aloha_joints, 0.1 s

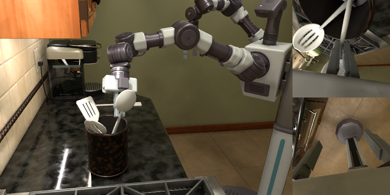R joints 136 -3 -101 82 -84 48 173, 443 54 271, 0 0 -100, 0 -100 0, 104. L joints -48 137 -26 47 -63 45 -136, 317 797 199, -36 44 -82, -54 -82 -20, 9. Torso joints 708. Camera -172 1334 567, 54 -75 -37, -81 -59 3
[-0.829, 2.393, -0.455, 0.821, -1.106, 0.787, -2.370, 0.08, 2.378, -0.059, -1.767, 1.427, -1.463, 0.830, 3.020, 1.00, 0.708]

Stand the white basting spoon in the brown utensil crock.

[-0.980, 2.368, -0.456, 0.695, -1.019, 0.914, -2.352, 0.00, 2.378, -0.058, -1.766, 1.428, -1.463, 0.830, 3.021, 1.00, 0.708]
